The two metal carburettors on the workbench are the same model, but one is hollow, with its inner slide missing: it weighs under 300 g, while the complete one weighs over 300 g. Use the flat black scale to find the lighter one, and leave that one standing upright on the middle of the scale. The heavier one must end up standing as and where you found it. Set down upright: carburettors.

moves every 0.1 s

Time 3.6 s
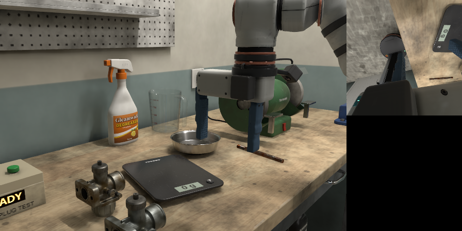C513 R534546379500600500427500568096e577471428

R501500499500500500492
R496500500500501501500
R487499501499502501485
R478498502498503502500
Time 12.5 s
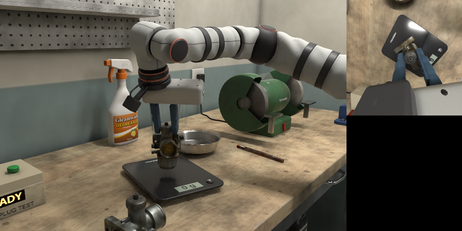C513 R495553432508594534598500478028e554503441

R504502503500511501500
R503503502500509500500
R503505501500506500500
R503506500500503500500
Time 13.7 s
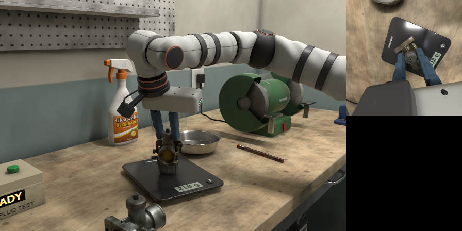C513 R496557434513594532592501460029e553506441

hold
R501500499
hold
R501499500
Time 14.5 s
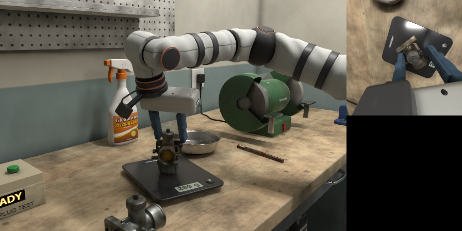C513 R495557434513594532592500460051e553504440

hold
R501492498
R499484497
R498477496
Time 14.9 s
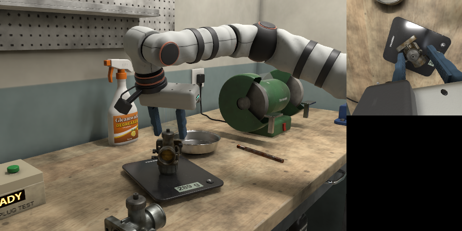C513 R495554434514594532592500460052e553501437

R497471495
R496464494
R496459493
R497461493
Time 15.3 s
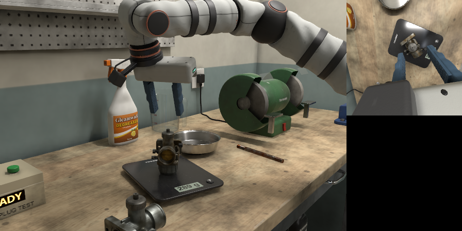C513 R493541432514594532592500460052e553491426

R497466495
R498473497
R499481497
R500490499
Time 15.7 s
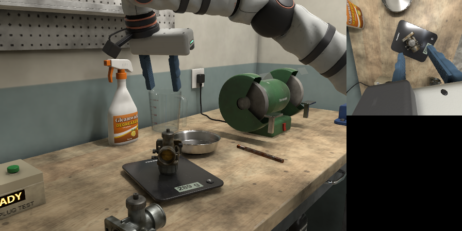C513 R491527429513594531592500461052e551489414

hold
hold
hold
hold
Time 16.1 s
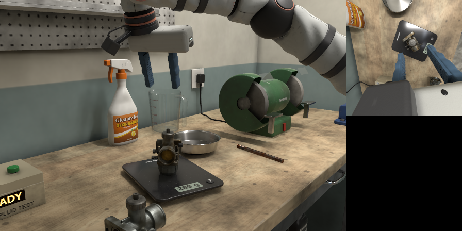C513 R491525429513594532592500460051e551489413

R502499499
hold
hold
hold
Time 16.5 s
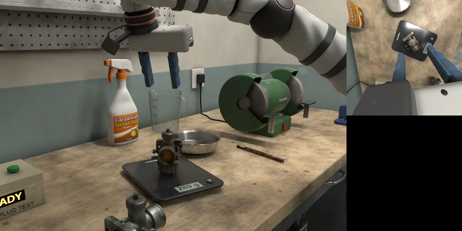C513 R491525429513594532592500460051e551489413

hold
hold
hold
hold
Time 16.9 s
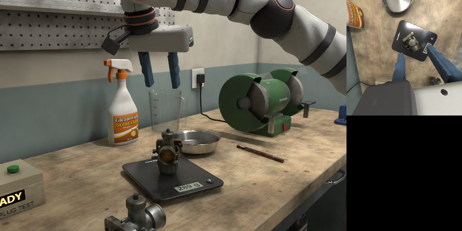C513 R491525429513594532592500460051e551489413

hold
hold
hold
hold
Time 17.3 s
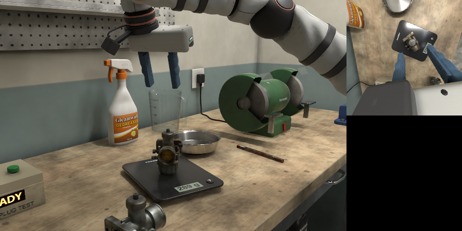C513 R491525429513594532592500460051e551489413

done
